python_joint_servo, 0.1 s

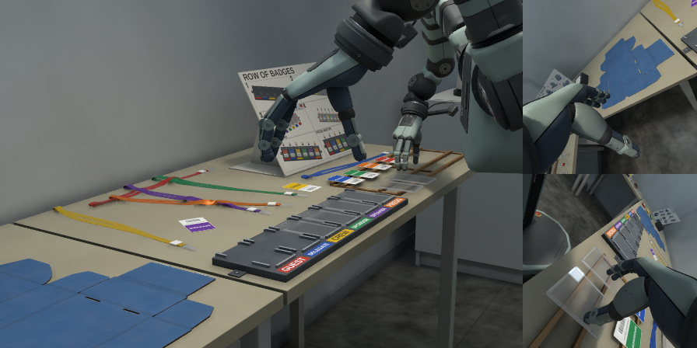R joints 151 44 -71 113 -48 -42 -121, 214 -453 53, 0 1 -100, 40 92 0, 69, tips 12 -2 105, 20 80 106, 5 80 105, -9 34 55. L joints 155 2 -86 120 -71 -21 -35, 327 456 271, 0 0 -100, -100 0 0, 81, tips 13 10 103, 18 -89 104, 3 -90 105, -11 -90 102. Torso joints 665. Base. Camera 231 1182 427, 20 -95 -24, -98 -21 -2
right.servo_j([2.643, 0.768, -1.244, 1.974, -0.844, -0.728, -2.112])
right.gripper.move(0.069)
right.move_thumb(0.012, -0.002, 0.105)
right.move_index(0.020, 0.080, 0.106)
right.move_middle(0.005, 0.080, 0.105)
right.move_ring(-0.009, 0.034, 0.055)
left.servo_j([2.697, 0.040, -1.496, 2.101, -1.238, -0.364, -0.612])
left.gripper.move(0.081)
left.move_thumb(0.013, 0.010, 0.103)
left.move_index(0.018, -0.089, 0.104)
left.move_middle(0.003, -0.090, 0.105)
left.move_ring(-0.011, -0.090, 0.102)
torso.move(0.665)
base.move(0.000, 0.000, 0.000)

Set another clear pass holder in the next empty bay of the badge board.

right.servo_j([2.638, 0.780, -1.245, 1.960, -0.843, -0.727, -2.115])
right.move_thumb(0.013, -0.002, 0.105)
left.servo_j([2.696, 0.040, -1.496, 2.101, -1.238, -0.363, -0.612])
